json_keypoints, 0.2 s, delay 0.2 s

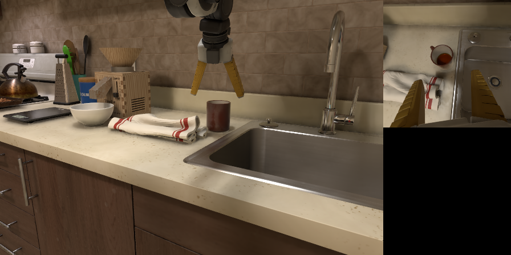R 592 595 1042, 19 39 -90, 89 -46 -2, 111. Camera 330 -176 1152, 22 94 -25, 97 -23 0
{"arm": {"points": [569.0, 548.3, 1149.8, 533.8, 625.8, 1042.9, 649.7, 565.0, 1040.8]}}

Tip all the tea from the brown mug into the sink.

{"arm": {"points": [584.0, 578.7, 1137.7, 545.9, 656.2, 1031.7, 666.2, 604.4, 1031.5]}}
